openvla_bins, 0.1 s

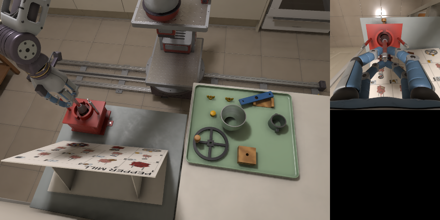R -323 -36 744, 8 46 88, 98 10 -15, 6, tips 19 -11 146, 18 11 147, -18 6 145, -18 -5 145. Base. Camera 832, -7 -46 -88

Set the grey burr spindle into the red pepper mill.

128 129 130 128 128 128 0 128 128 128 128 128 128 128 128 128 128 128 128 128 128 128
